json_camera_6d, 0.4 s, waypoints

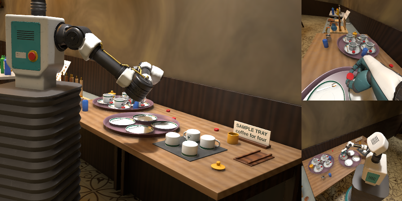R -100 3 1832, -50 86 12, -13 -22 97, 10, tips 16 29 124, 15 64 125, 7 44 67, -10 41 59, -21 41 54. Base. Camera 1320, 5 -97 -22
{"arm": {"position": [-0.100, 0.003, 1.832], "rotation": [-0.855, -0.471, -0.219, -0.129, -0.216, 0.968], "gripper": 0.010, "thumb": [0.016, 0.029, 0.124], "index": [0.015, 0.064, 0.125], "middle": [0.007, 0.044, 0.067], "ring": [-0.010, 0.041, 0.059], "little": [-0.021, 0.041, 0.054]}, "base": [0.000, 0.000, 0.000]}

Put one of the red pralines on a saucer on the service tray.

{"arm": {"position": [-0.171, 0.028, 1.736], "rotation": [-0.696, -0.384, -0.607, -0.576, -0.206, 0.791], "gripper": 0.000, "thumb": [0.016, 0.035, 0.123], "index": [0.016, 0.058, 0.124], "middle": [0.007, 0.044, 0.068], "ring": [-0.010, 0.041, 0.060], "little": [-0.021, 0.040, 0.055]}, "base": [0.000, 0.000, 0.000]}
